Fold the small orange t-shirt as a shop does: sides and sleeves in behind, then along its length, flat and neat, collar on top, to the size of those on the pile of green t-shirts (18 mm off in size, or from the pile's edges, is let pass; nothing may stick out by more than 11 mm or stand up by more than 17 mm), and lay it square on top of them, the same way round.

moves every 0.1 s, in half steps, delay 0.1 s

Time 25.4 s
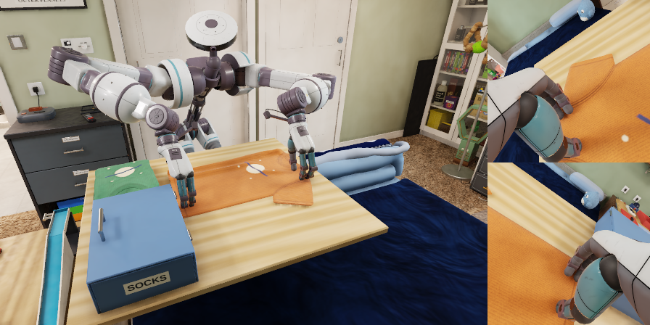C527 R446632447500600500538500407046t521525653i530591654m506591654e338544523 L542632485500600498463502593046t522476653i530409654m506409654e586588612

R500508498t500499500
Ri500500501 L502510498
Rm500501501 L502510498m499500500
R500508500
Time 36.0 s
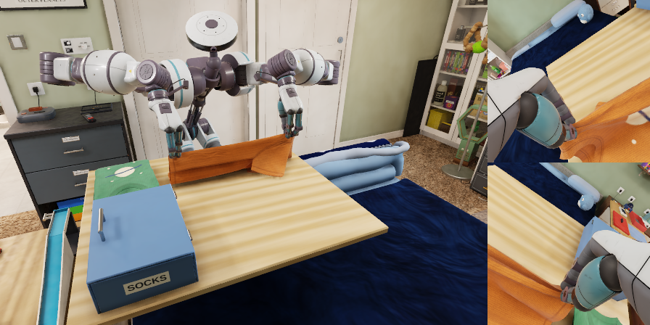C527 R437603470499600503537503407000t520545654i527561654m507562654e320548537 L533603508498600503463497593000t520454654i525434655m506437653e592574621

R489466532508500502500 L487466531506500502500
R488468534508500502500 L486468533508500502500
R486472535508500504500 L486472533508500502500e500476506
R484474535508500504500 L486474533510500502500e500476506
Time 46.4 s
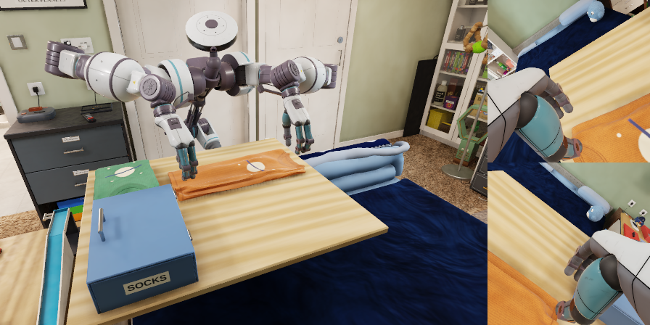C527 R448610453500600500549500413050t521523653i530593655m506593655e333540529 L537611494500600500454500589050t521477653i530407655m506407654e587576614

R530494507502468498500 L470496533500478500500e496486496
R532496509502466498500 L467496533500478500500e494482494
R532496509502466498500 L464496534500476502500
R534496510502464498500 L463498532500476502500
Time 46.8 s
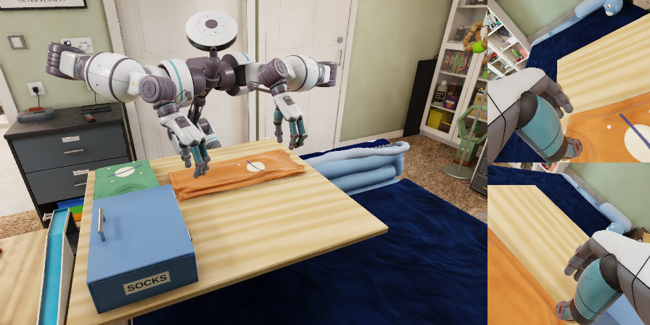C527 R454609455501600502568501427050t521523653i530593655m506593655e335540527 L531609501499600498441501581050t521477653i530407655m506407654e587574613

R536498512502464498500 L465500530500476500500
R534500512502464498500 L465498526502474500500
R534500512502464496500 L463498524502474502500e479486473
R534500512502464496500 L461500520500476502500e477468475
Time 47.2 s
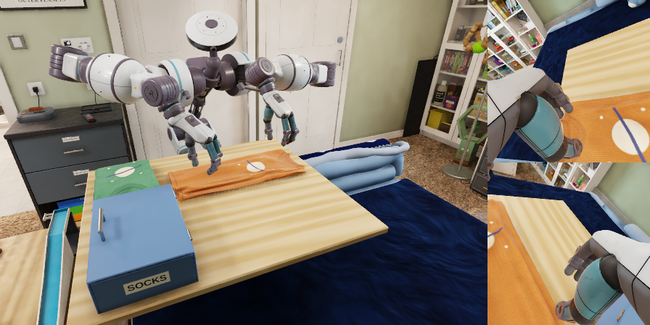C527 R462609457501600503585501448050t521523653i530593655m506593655e339542524 L523609507499600497427501568050t521477653i530407655m506407654e584573610

R534500512502464498500 L463500518500476500500e475452477
R535500514502464498500 L461500518500474500500e471446475
R535502514504464498500 L461502516500472502500e469448475
R535506516504464500500 L457506516500472502500e465448472
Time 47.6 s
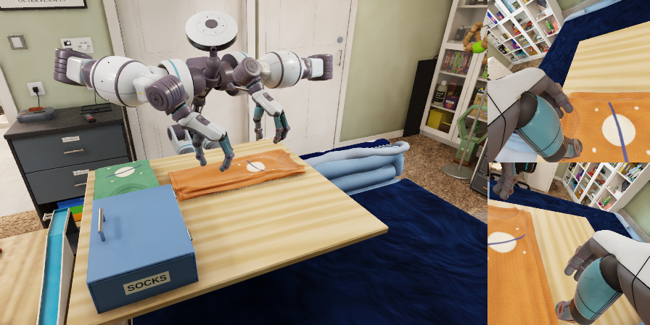C527 R469609460502600505596500472050t521523653i530593655m506593655e344544519 L515609511498600495415501553050t521477653i530407655m506407654e579565605

R537506516504464500500 L455504512498472500500e459446470
R537508518502466500500 L453506512498472500500e457448470
R535510518502466500500 L452510510498472502500e451450468
R533510518504464500500 L452510508498472502500e449454468
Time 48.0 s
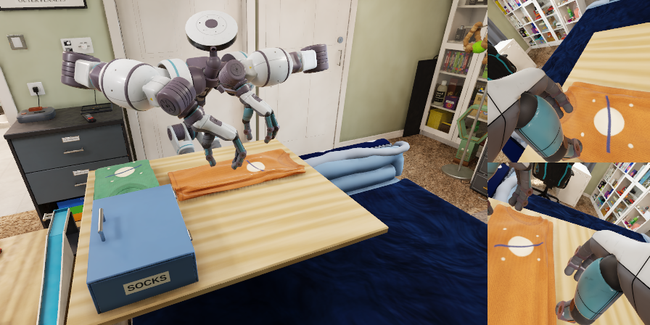C527 R477610464500600507600501498050t521523653i530593655m506593655e353546514 L505611514499600493406501534050t521477653i530407655m506407654e571554599

R533510516504464500500 L454510504498474500500e443452467
R531514515504466500500 L456512502498474500500e441452469
R529512515502466500500 L458510498498472502500e441460469
R523512513502470500500 L460510494498474502500e447476470
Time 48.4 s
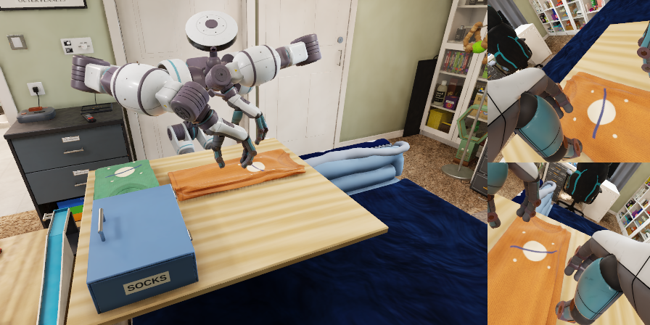C527 R484612467497600510597500524050t521523653i530593655m506593655e363549509 L496613515500600490401501515050t521477653i530407655m506407654e559544592

R522514511502474500500 L464514490500476502500e449480472
R520516509502482500500 L468516489500480500500e445476474
R516516509500490500500 L471516487500482498500e449484474
R512518511500494500500 L470516489500482500500e459504472
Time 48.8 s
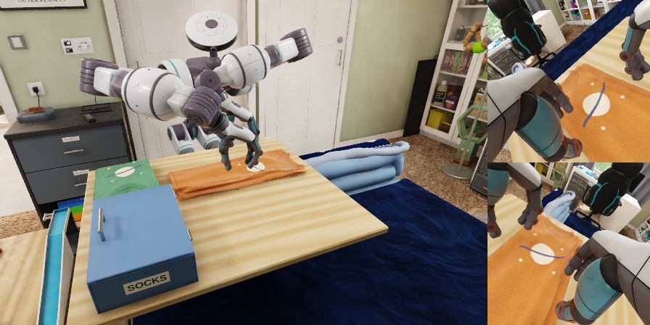C527 R488616470496599510592500540050t521523653i530593655m506593655e371551506 L489616512501599489400501498050t521477653i530407655m506407654e548539586

R514518511500494498500 L470520489500482500500e471536467
R514522509500494498500 L474522489500484500500e482558465
R512524505500494500500 L479522487500484500500e485564467
R510520504500494500500 L481520487500486500500e483550473
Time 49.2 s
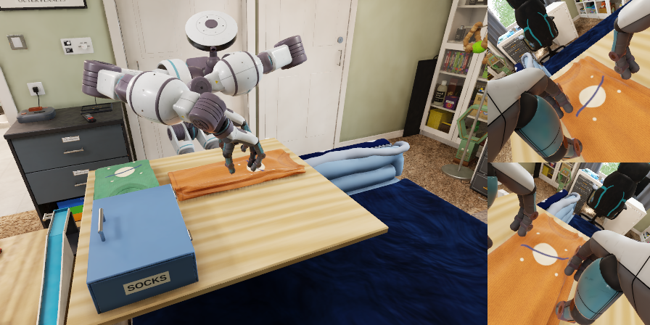C527 R491620472496599510590499544050t521523653i530593655m506593655e374552505 L483620510502599490401501485050t521477653i530407655m506407654e541545580

R506516504500494500500 L480520491500488498500e477528479
R502514504 L482516493500490498500
R502512504500496500500 L488510493500492500500
R502510502 L492508494500494500500
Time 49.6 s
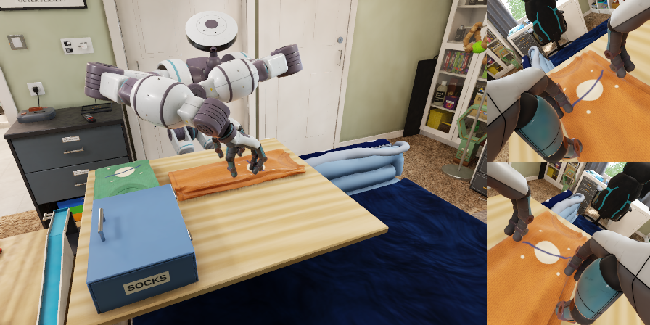C527 R492623473496599510588499547050t521523653i530593655m506593655e376554504 L479624508504599490403502477050t521477653i530407655m506407654e537552575

R502506500 L496506496
hold
L500502500
hold
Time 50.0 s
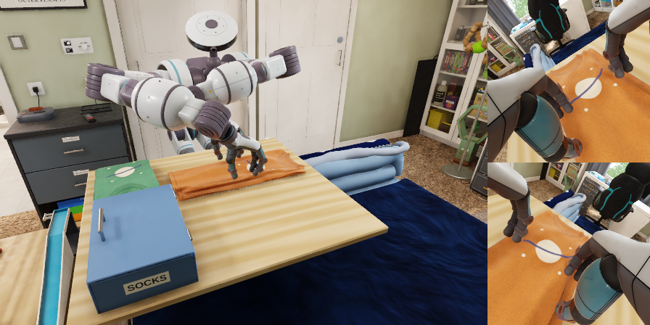C527 R492624473496599510588499548050t521523653i530593655m506593655e376555504 L478625507504599490403502475050t521477653i530407655m506407654e535553574

hold
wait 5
R500506500 L502506498
R498514502500500498500 L502514498
R498524502 L502522498
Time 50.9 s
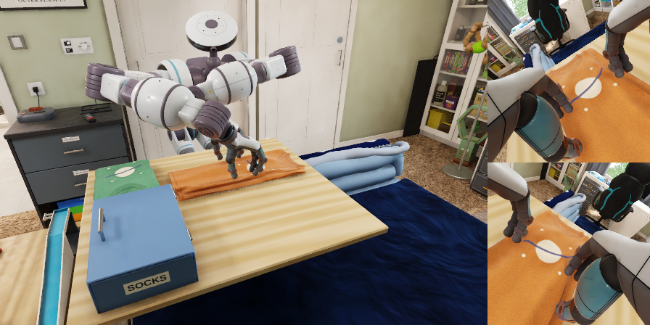C527 R492625473496599510588499548050t521523653i530593655m506593655e376555504 L478625507504599490403502475050t521477653i530407655m506407654e535553574

R498528502 L502524496500498502500
R498528502 L502524496
R496526504 L504522496
R498520502 L502518498
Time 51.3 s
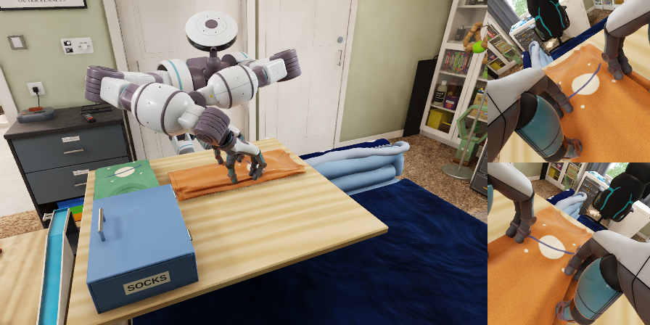C527 R492630473496599510588499548050t521523653i530593655m506593655e375557503 L479630507504599490403501474050t521477653i530407655m506407654e536557573

R498514502 L500512500
hold
Rm500501500 L500508498m500499501
R500510498t501500500 Lm500498502
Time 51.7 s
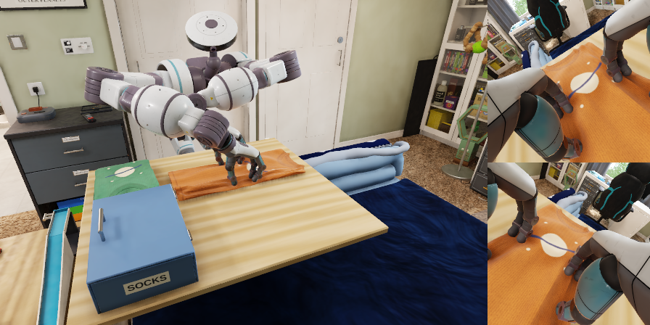C527 R491632474497600509588498548050t521523653i530593655m506593654e375558503 L479631507504599490404501474049t522477653i530407655m506408653e536558573

hold
R500508498m500501501 Li499499500
L500508500
R500508498502500500500
Rt501499501
Lt499500500m499497502
hold
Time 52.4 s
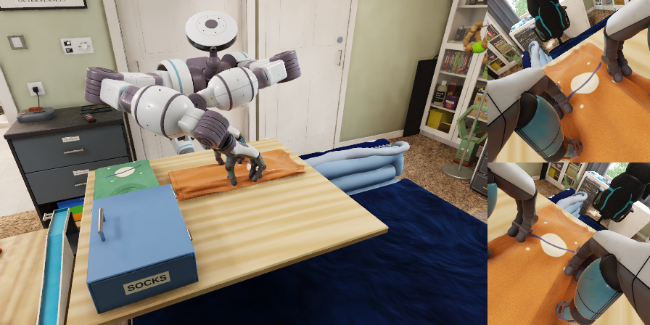C527 R491632474497599510588498548050t521523653i530593655m506593654e375558503 L479631507504599490404501474050t522477653i529407654m506408654e536557573

Rt501499500m500502501 L500508498
Rt501504500i500496500m500497501 Lt500496500i501503500m500502500
Rt500506500i500494500m500495500 L498508500500500500500t500495500i501505500m500505500
Ri500494500m500495500 Lt500495500
Rt500505500i500494500m500494500 L498506498t500495500i500505500m500505500
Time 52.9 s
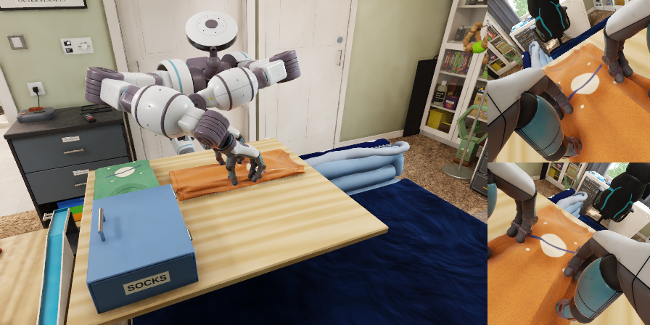C527 R492632474497599510588498548043t521526654i530589655m506590655e375558503 L479631507505599490404502474043t522474653i530410655m506411654e536557573

Rt500506500i500494500m500495500 Li500505500m500504500
Ri500494500m500495500 L500508498t500495500i500505500m500504500
Rt500506499i500494499m500495500 Lt500495500i500505500m500504501
Rt500507499i500494499m500495500 Lt500495500i500505500m500504501
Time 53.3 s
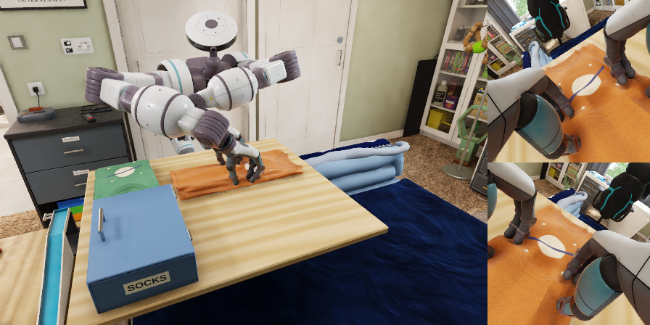C527 R491632474497599509588498548033t521530654i530582655m506584654e375558503 L479631507505599490404502474035t521471654i530416655m506416654e536557573

Ri500494500m500495500 Lt500494500i500505500m500504501
Rm500496500 Lt500494500i500505500m500505500
Rt500504500i500496500m500496500 Lt500494500i500505500m500505500
Rt500504500i500494500m500496501 Lt500494499i500505500m500504500
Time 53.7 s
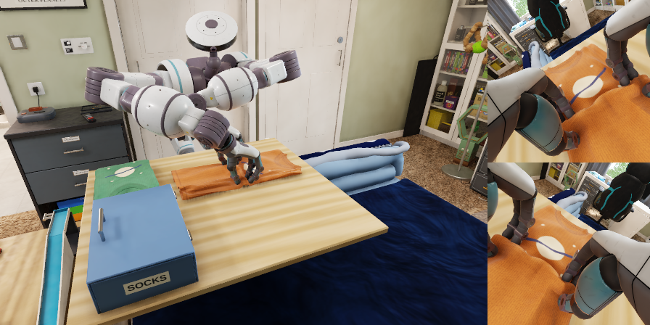C527 R491632474497599510588498548021t522535653i530576655m506578654e375558503 L479631507505599490404502474023t522465654i530421655m506421654e536557573

Rt500504500m500496501 Lt500494500i500506500m500504501
R498510500t500505500i500494500m500496500 Lt500494500i500506500m500504501
Rt500505500i500493500m500495500 Lt500495500i500506500m500504501
Rt500506500i500493499m500495500 Lt500493499i500507499m500505500
